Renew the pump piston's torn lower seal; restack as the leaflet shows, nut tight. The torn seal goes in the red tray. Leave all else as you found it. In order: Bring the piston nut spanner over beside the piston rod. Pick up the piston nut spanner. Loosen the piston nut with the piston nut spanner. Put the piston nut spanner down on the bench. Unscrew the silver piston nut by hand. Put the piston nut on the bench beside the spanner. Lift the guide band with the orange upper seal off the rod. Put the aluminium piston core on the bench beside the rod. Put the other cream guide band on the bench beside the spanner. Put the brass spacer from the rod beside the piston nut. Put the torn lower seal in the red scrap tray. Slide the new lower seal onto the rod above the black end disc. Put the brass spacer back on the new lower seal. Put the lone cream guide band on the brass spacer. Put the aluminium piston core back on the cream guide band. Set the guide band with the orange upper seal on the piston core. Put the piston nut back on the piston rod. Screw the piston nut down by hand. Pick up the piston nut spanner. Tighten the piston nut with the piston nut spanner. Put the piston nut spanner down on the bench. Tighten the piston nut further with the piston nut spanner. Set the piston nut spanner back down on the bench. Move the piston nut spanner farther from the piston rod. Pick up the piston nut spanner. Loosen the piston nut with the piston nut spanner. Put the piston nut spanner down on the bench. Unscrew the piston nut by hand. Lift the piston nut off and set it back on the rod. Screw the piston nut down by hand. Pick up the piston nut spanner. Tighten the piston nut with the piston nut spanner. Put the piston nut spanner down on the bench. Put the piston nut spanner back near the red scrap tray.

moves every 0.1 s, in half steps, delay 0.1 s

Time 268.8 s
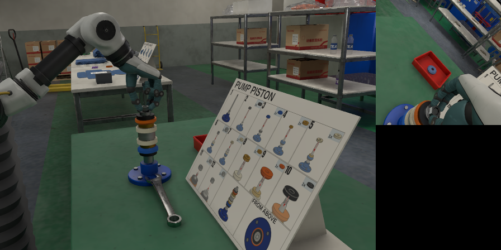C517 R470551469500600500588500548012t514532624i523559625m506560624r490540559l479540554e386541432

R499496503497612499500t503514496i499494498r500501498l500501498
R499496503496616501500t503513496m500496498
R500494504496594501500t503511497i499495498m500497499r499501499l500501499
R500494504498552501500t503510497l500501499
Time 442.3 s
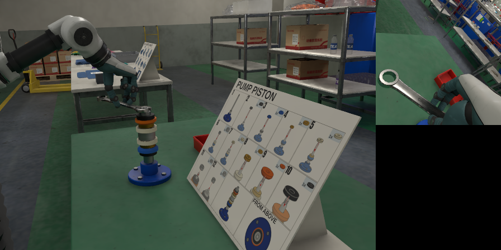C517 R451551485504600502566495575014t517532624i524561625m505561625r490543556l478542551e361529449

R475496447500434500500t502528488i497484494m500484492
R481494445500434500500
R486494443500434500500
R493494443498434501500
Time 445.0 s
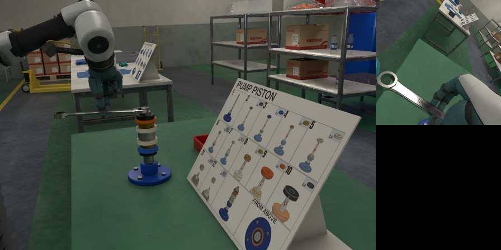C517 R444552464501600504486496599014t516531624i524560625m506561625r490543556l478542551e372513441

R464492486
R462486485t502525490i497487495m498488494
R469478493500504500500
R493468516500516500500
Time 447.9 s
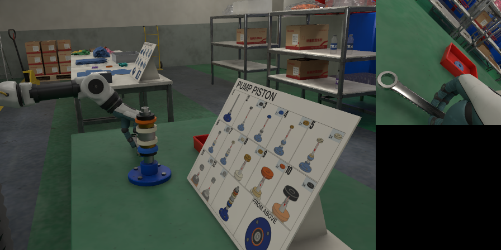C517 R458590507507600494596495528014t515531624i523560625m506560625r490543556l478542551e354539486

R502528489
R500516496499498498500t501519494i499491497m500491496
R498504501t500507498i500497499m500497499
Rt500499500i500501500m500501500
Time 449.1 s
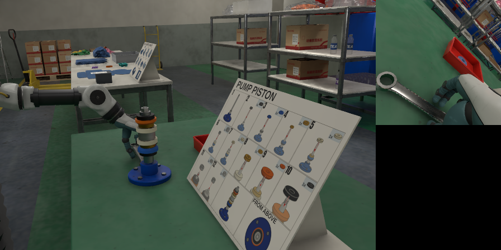C517 R459597504507599493596495529031t515523624i523569625m506570625r490540562l478540556e355538485

Rr500500502
Rr500500502l501500501
Rr500500502l501500501
R498492501r500500502
R498484501l500499501
R499464498500506500500
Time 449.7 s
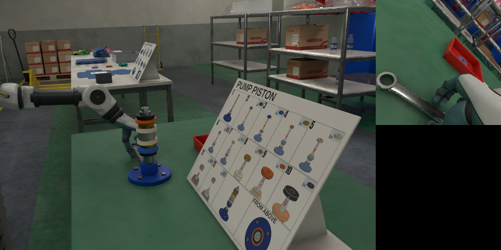C517 R459596504507599493596495529031t515523624i523570625m506570625r490540566l479540559e355538485

R499440492502516499500
R500412485503530497500t500503500i500499500m500499500
R501396474505544496500t501510498i500496499m500496498r500500498l501500499
R503382469507556495500t500504500i500499500m500498500r500500499l501500500
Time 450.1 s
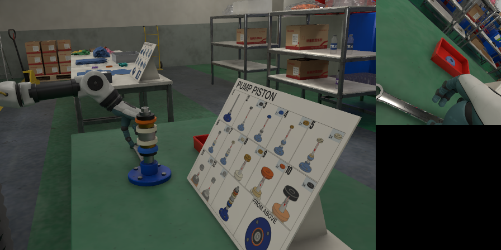C517 R460585502508600494598494516029t515525624i523569625m506569625r490540566l478539559e354539484

R503378464508564493500t501509498i500496499m500495499r500500498l500501498
R504378462506566493500t499496501i500501501m500501501r500500501l500500501
R507384457506568493500
R510394444507570497500
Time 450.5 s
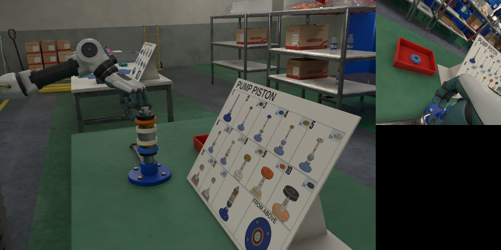C517 R461559493510599495594489468024t515528624i523568625m506567625r490540566l479539559e358536486

R515410428509572501500
R520428415509572505500t500499500
R529446409509574507500
R533470420508566510500
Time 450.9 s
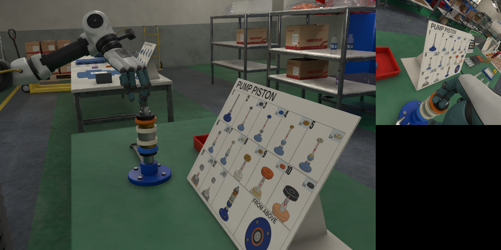C517 R465545478506600498568495427027t515526624i523568626m506568625r490540566l479539560e370526485

R532500440504552511500
R523522465501532508500
R511532483500518504500
R500526496t500505500i500494500m500495500
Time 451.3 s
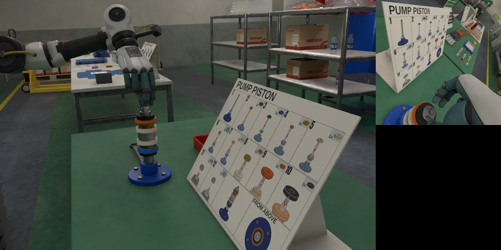C517 R470547469500600500548500412027t515526624i523568626m506568625r490540566l479539560e378516485

R497516499
R496506501i500494500m500495500
Rt500504500m500497500
Rt501507499i500496499m500497499r500500499l500500499
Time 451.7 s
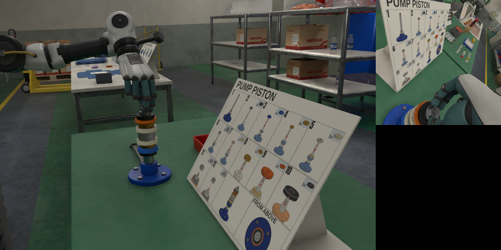C517 R470551469500600500547500411017t515530624i523562626m506563625r490540566l479539560e379516485

Rt502515495i499492497m500494497r500500497l500500497
Rt502517494i499491497m500493497l501500497
Rt501513495i499493497m500494497r500500497l501501497
Rt501513496i499493498m500493498r500500497l501501497
R498496501500492500500r500500497
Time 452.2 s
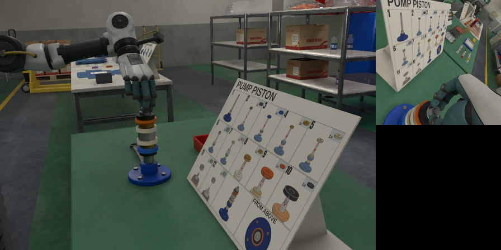C517 R470551469500600500547500412012t515533624i524559625m506561625r490540563l479539556e379516485

R498496501500460500500t502515495i498493498m500492497r500500497l500500498
R498496501502422499500t502513496i498494498m499493497r500501497l500500498
R496496500502394499500t501512497i499496499m499494498l500500498
R496496500500380500500t499511497m500496498r500501498l500501498
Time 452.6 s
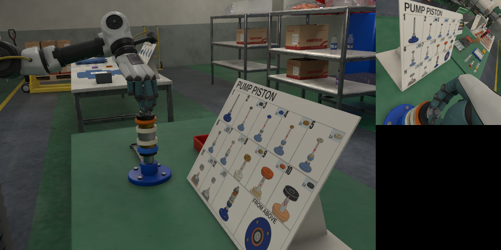C517 R470551469500600500567500425012t516532624i523558625m506560625r490540559l479540553e375521480

R497496499500376500500t497510497m500497499
R497498499500376500500t495507498i499496499m500498499r499501498l500501499
R497496499502380499500t494506498i499497499m500499499l500501499
R497496499502388499500t494505498i500498499r500502499
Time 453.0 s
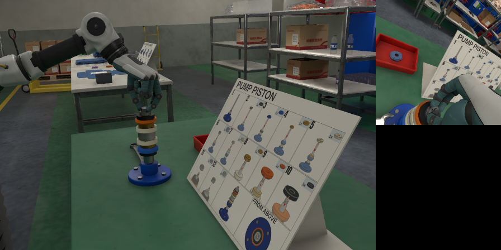C517 R470551469499600499600501497011t519533624i524558625m506559624r490541557l478541551e370526463

R499498498502394499500m501499500r500501500
R499498498502402499500t496507498m500498500l500500501
R499496498501408502500t497510497m500497499
R499496498501434502500t498505499i500499500m500498500
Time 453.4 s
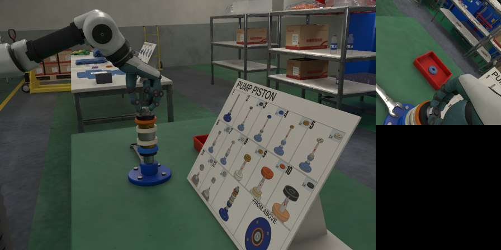C517 R470551469500600499577500564012t516532624i524558625m506560625r490543556l478542551e375517454

R500496500502474499500t500499500i500499500m500500499l500500499
R500498500502524499500t500497500i500502500m500502500
R497498499500562500500t499496500i500504500m500505500
R496496501500586500500m500504500
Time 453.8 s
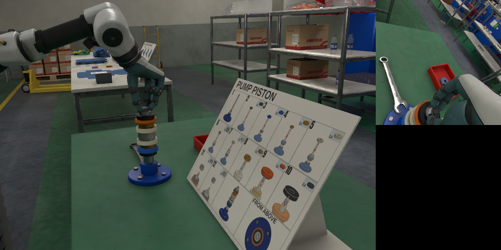C517 R470551469500600500562500579015t517530624i524560625m506561624r490543556l478542551e379512455

R495496504500600500500t499499500
R497496503500606500500
R497498503500612500500i500503500m500501500r500500502l501500501
R497498503498618501500t499500500m500501501r500499504l501498505
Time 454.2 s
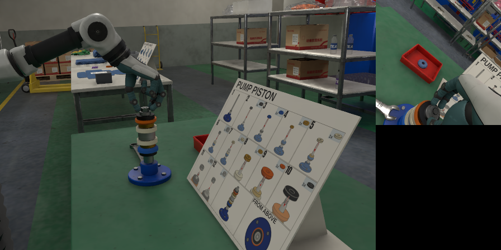C517 R470551469500600500596500527021t516528624i524563625m506565624r490543556l478542551e370523457

R497498503498622501500t499499500i499503500m500501501l501498504
R499496503498626501500t499501500i499500500r500499506l501499506
R498496501498620501500t499504500i500496500m500495500r500499506l501499505
R496496501498612501500r500499505
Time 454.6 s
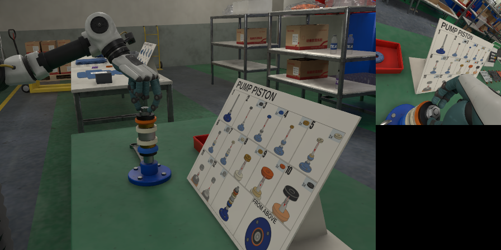C517 R470551469500600501586501450023t515527624i524566625m506566625r490541561l479540556e372525473

R496496501498592501500t500501500i500501500m500499500
R496496501498548501500t502511497i499497499m500497498r500500499l500500499
R496496501498494501500t503521493i498492497m499491496r500500497l500500498
R496498500498440501500t504529488i498487495m499487493l501500497
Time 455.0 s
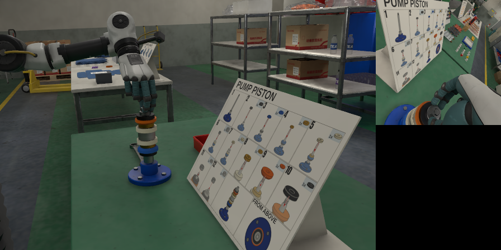C517 R471551469501600501543500410017t515531624i524563625m506563625r490540566l479539559e379515485

R497496497501404502500r500500497
R497496497501384502500t501526489i499490497m500488495r500500497l501501497
R497494497500378500500r500500497
R499496496499374498500t499525490i499491497r500500497l500500498
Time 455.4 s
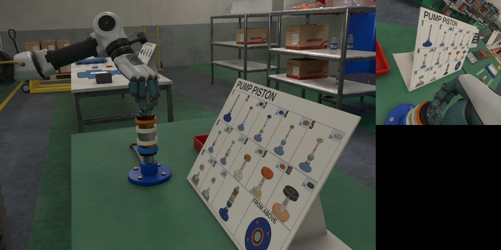C517 R470551470499600501583501444010t518535623i523559624m505560623r490540562l479539556e372524475

R499496498500374500500t499522491i499493497m500490496r500501497l500500498
R499496498500378500500t498518493i499495498m500493497l500500498
R499496498502386499500t497515495i499497499m500495498r500501498l500501498
R499496498502394499500t496512495i499498499r500501498
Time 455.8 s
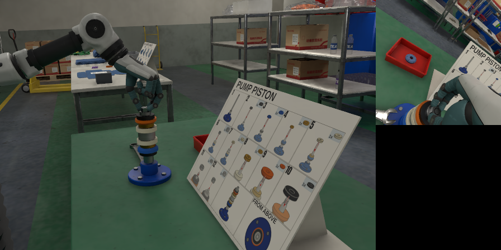C517 R470551469499600500598501521010t518534623i523558624m506560624r490541558l479540553e370524458

R502496499502404499500t496511496m500496498l500501499
R502496499502408499500r499501499l500501499
R502496499501434497500t496515495i499495499m500494498r499501499
R501496502501468497500t497520493i499493498m500492497l500501500
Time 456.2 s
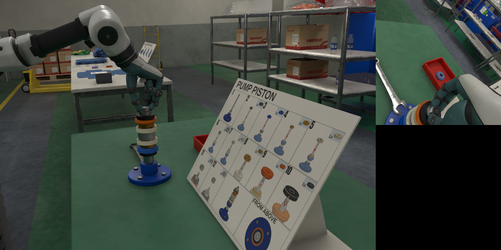C517 R470551469499600500559501581012t517533623i523559624m506561624r490542556l478541551e380510456

Rt497522492m500491497
Rt497520492
Rt496518493i499494498m499492497
Rt496516494i499495499
